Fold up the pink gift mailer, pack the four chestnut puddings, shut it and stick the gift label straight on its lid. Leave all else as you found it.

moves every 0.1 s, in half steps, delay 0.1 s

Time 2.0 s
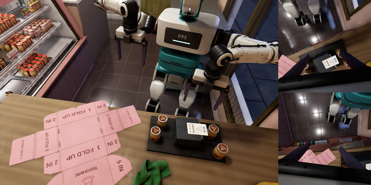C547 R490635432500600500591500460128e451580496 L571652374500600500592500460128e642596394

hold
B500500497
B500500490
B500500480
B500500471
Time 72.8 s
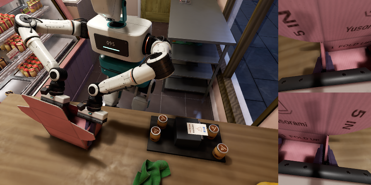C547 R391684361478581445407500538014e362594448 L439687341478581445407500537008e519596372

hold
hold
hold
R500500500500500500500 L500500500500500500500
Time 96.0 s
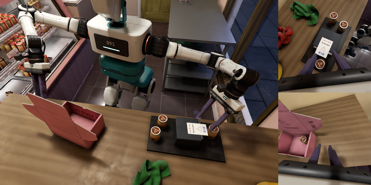C547 R378660388499584446411524539032e343598491 L579665356465592484458499591067e603634435

L563500497499508498500
L522500496
hold
hold
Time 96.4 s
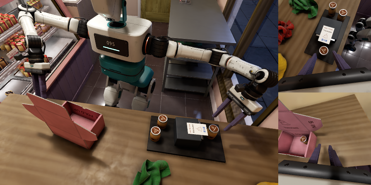C547 R378659388499584446411524539032e343597491 L593666356464592486464500593067e604629434

hold
hold
hold
L501498498
hold
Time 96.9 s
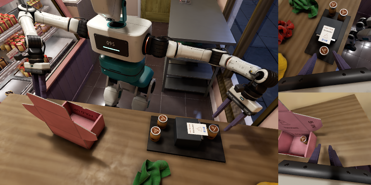C547 R378659388499584446411524539032e343597491 L593666356465593486464500593067e604629434

hold
hold
L487532494
L474564488
L474566488
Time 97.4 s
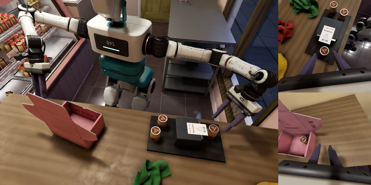C547 R378659388499584446411524539032e343597491 L592668355465593486464500593067e604629434

L481552493
L487534494
L493520496
L496510499
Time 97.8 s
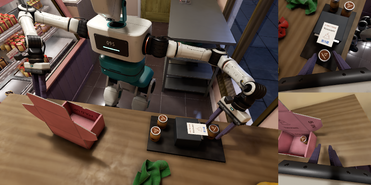C547 R378659388499584446411524539032e343597491 L587680353465593486464500593067e604629436

hold
L500500500
L500500500500500500468
hold
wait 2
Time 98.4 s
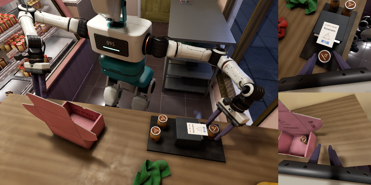C547 R378659388499584446411524539032e343597491 L587681353465593486464500593067e604629436

hold
hold
hold
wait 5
L500454500e498502491
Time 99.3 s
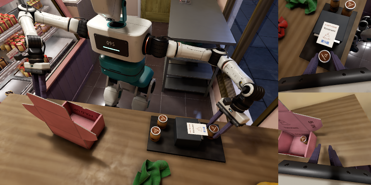C547 R378659388499584446411524539032e343597491 L587681353465593486464500593048e604629436

L500410500e497500480
L498390499
L494396500
L466416501500496500500
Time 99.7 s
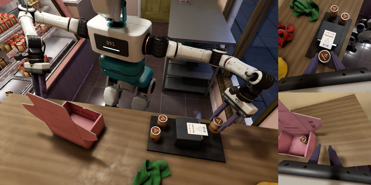C547 R378660388499584446411524539032e343597491 L587663353465593486464500593048e603629432

L437438501500490500500
L413466500500486500500
L399488498501486502500
L396500499501486502500e497502489
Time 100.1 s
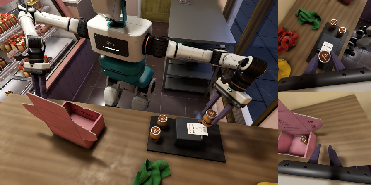C547 R378659388499584446411524539032e343597491 L572652353467593483456501590048e603626429

L396502499499486502500
L394500499499486502500
L392500498499486502500
L394502499499486502500
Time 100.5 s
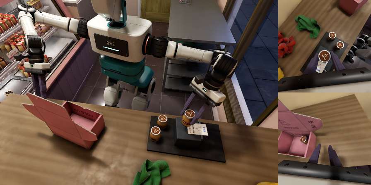C547 R378659388499584446411524539032e343597491 L549652353469593480447500585048e602625425

L396502501499484502500
L396500499500484500500
L394500499500486500500
L394500499501486502500
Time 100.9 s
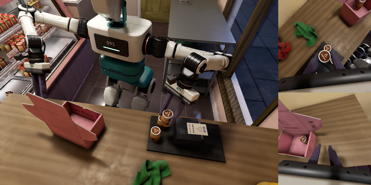C547 R378659388499584446411524539032e343597491 L526652352472593476437501578048e598621414

L396500499499484502500
L398500500499484502500e448468429
L396500499499486502500e437464428
L396498499499486502500e429462430
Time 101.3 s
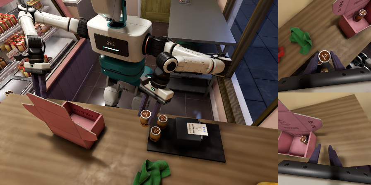C547 R378659388499584446411524539032e343597491 L503652352474593473429500570048e588615398

L396500499499484502500
L396500501499484502500
L398502502500486500500
L398500500500486500500
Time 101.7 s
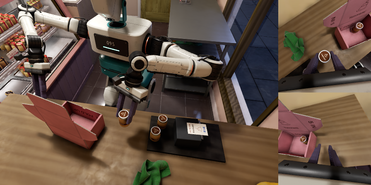C547 R378659388499584446411524539032e343597491 L480653352477593471421500561048e570607383

L396500499499484502500
L396500499498484501500e394474470
L396502499498486501500e394476478
L397502497499486502500e392484486
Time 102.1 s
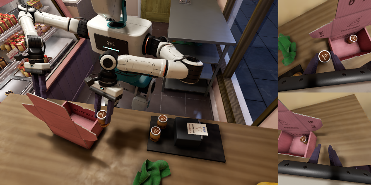C547 R378660388499584446411524539032e343597491 L457653352481593468414501552048e547601373

L398506494499486502500e391488494
L398508492499486502500
L404506493499488502500
L441504496499492502500
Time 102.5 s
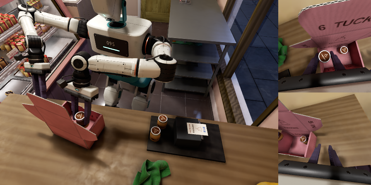C547 R378659388499584446411524539032e343597491 L434655351485593466409500542048e522599371

L482500499498498501500
hold
hold
hold
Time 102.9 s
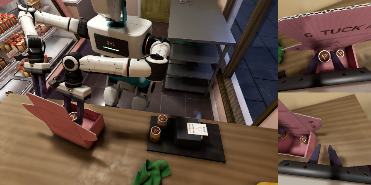C547 R378659388499584446411524539032e343597491 L429655351485592465408500540048e514599372

hold
L501532498
L501566498
L500580500
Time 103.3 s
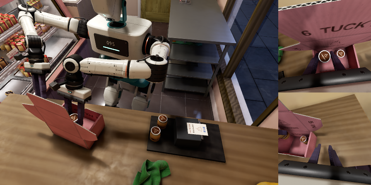C547 R378659388499584446411524539032e343597491 L429660351485593465408500540048e514600372

L502576501
L501576502
L500572500
L500552500
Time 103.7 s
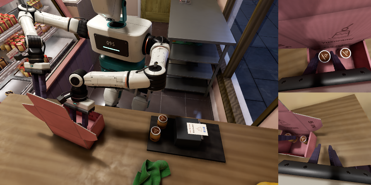C547 R378659388499584446411524539032e343597491 L430677351485593465408500540048e514608370

L499528502
L499512502
L500508500500500500516
hold
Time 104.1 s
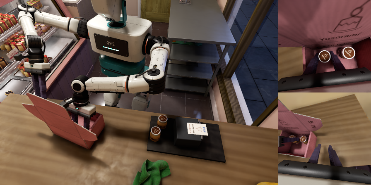C547 R378659388499584446411524539032e343597491 L429683351485593465408500540048e514612369

L500502500
hold
hold
hold
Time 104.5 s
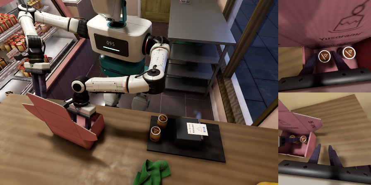C547 R378659388499584446411524539032e343597491 L429684351485593465408500540064e514613369

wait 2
L503456505
L505412510
L516398511
L533410509502502499500
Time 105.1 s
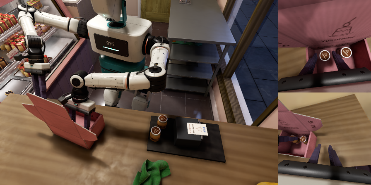C547 R378659388499584446411524539032e343597491 L430674352485592465408500540064e515608370

L562440503508510494500
L587470500513516491500e584488499
L601490498515518492500e593496502
L602498500514520494504
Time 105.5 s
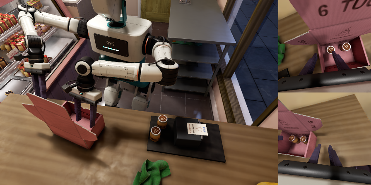C547 R378659388499584446411524539032e343597491 L442660353485594471411501546064e527602370

L602504506510522495500
L603506511506524495500
L599506516503524497500
L598508520502526499500
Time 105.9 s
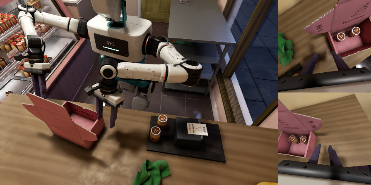C547 R378659388499584446411524539032e343597491 L465660354485597480421500561068e550605373

L598510522502526499500
L600508522501526498500
L600508522501528498500
L599508524502528499500
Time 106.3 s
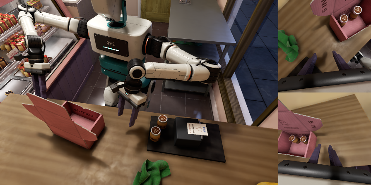C547 R378659388499584446411524539032e343597491 L487662358481597483434500575068e572611383

L598508522501526498500
L600508522501526498500
L600508522500528500500
L600508522500528500500
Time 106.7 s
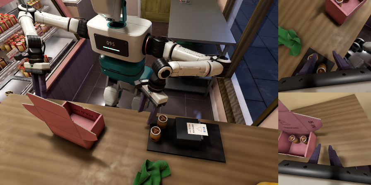C547 R378659388499584446411524539032e343597491 L509664364479597488451500587068e590617400

L599508524502526499500
L591508522502524499500
L557506512501516498500
Le501508511
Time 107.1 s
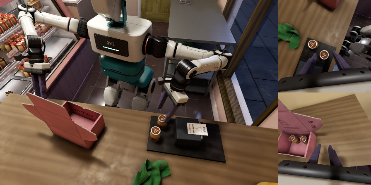C547 R378659388499584446411524539032e343597491 L530666369476597492469500595068e601622421

L500500500
hold
L498506499
L489532495
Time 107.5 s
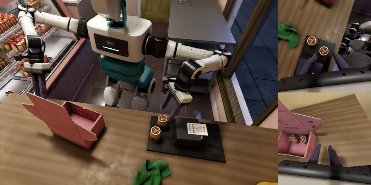C547 R378659388499584446411524539032e343597491 L533666369477597493472500596068e601623422

L482558491
L484562491
L487550494
L490534497
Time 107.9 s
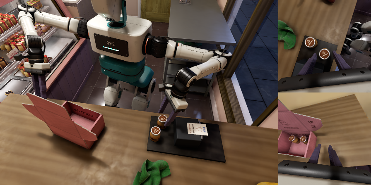C547 R378659388499584446411524539032e343597491 L530676368477597493472500596068e601623421

L494522498
L498510499
hold
hold
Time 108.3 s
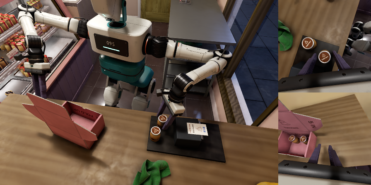C547 R378659388499584446411524539032e343597491 L528681367477597493472500596068e601622420

L500500500500500500468
hold
hold
hold
hold
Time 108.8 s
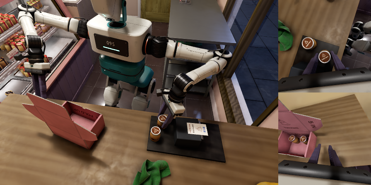C547 R378659388499584446411524539032e343597491 L528681367477597493472500596048e601622421

hold
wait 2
L500454500
L498406499
L498386499
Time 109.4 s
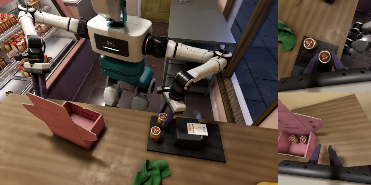C547 R378659388499584446411524539032e343597491 L528675367477597493472500596048e601622420

L492392500500498500500
L462414493500490500500
L429442488500480500500
L407472484500474500500e450466421
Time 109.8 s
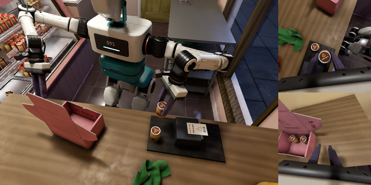C547 R378659388499584446411524539032e343597491 L523654366477597492466500594048e597619411

L397494483500470500500e442462421
L392500484499468502500
L392504484499468502500
L393502482498468501500
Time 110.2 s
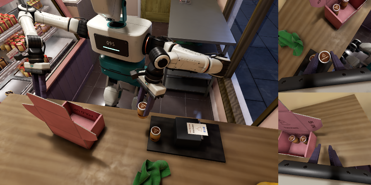C547 R378659388499584446411524539032e343597491 L500652363480597487446500584048e584612393

L393502482498470501500
L392502484499470502500e401468445
L392502484499468502500e397468454
L393502482499468502500e392470463
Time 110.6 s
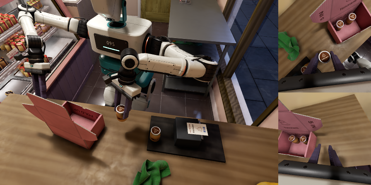C547 R378659388499584446411524539032e343597491 L476653359484597483428500569048e563605379

L394502486499470502500
L394502499498474501500
L394502513498480501500
L397502527499484502500
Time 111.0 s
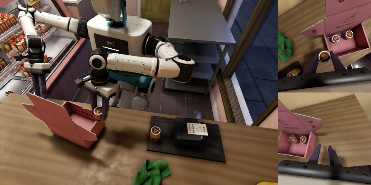C547 R378659388499584446411524539032e343597491 L453653358488597479415501553048e538599372

L400504538499488502500
L400506542499492502500
L402504545499492502500
L402504545499490502500
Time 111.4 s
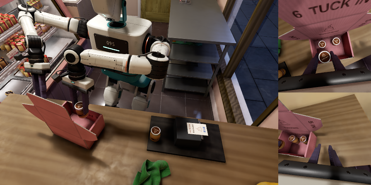C547 R378659388499584446411524539032e343597491 L431654366490597479411500545048e515597373

L407504540499492502500
L443502525499496502500
hold
L501498498499500502500
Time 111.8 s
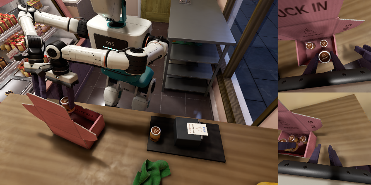C547 R377660388499584446411524539032e343597491 L415655374491597478408500540048e496596379

hold
L500506500
L502532499
L502562499
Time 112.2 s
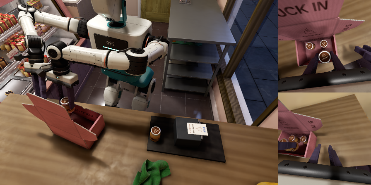C547 R378659388499584446411524539032e343597491 L415656373490597478409500540048e496597379

L500576500
L500578500
L500576500
L500572500
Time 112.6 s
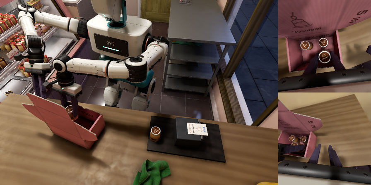C547 R378659388499584446411524539032e343597491 L415673373490597478408500540048e496604376

L501552502
L499528502
L500512500
L500508500500500500516
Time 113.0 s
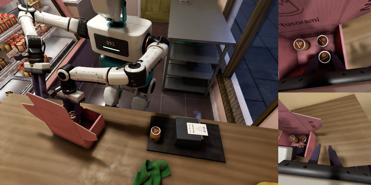C547 R378659388499584446411524539032e343597491 L415683373490597478409500540048e495610375

hold
hold
hold
hold
